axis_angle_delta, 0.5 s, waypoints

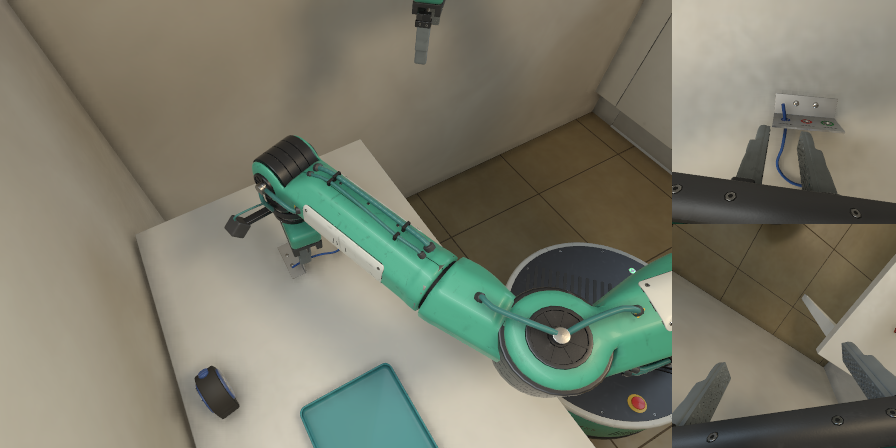R 630 -64 232, 0 0 -100, 0 100 0, 110. L 752 335 66, 3 3 -100, 65 -76 0, 28. Camera 534 663 718, 22 -50 -83, -95 -31 -7

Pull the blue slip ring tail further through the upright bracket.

right position: 0.0 0.0 0.0
left position: 1.5 1.5 -2.7; rotation: -0.28 0.33 0.90 5.1
